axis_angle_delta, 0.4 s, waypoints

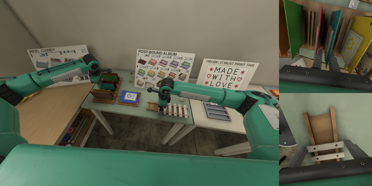R 488 -121 822, 1 -1 -100, 99 -13 1, 110. L 620 331 890, 15 11 -98, -99 5 -14, 18. Camera 132 5 1392, 64 4 -77, 6 -100 0

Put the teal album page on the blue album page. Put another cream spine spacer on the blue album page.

right position: 0.0 0.0 0.0; rotation: 0.00 -0.65 -0.76 0.7; gripper: 9.4
left position: -0.1 0.0 0.0; rotation: -0.17 -0.98 -0.07 0.3; gripper: 0.0
